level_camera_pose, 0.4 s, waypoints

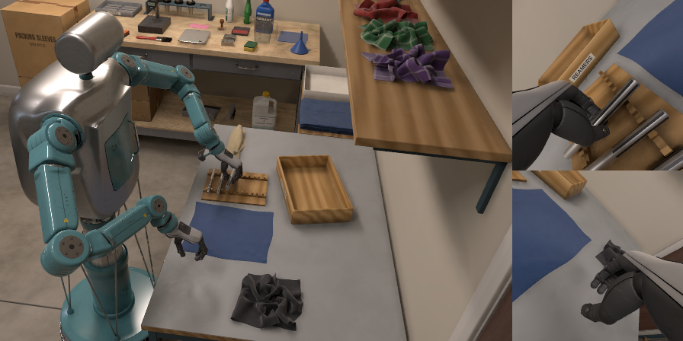R -140 1073 993, 0 100 0, 100 0 -6, 30, tips 15 24 125, 21 69 125, 4 69 126. L -31 1123 1445, 0 100 0, -100 0 8, 1, tips 15 -39 124, 21 -54 125, 5 -55 125. Base. Camera 1960, 4 59 80, 100 -6 0
R465768498500600500600500494030t500500500i500500500m500500500 L492781611500600500400500508001t500500500i500500500m500500500 B500500500

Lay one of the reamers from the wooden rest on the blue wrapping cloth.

R465768498500600500600500493029i500499500 L492776610500600500400500508000t501495499i500501500m500502500
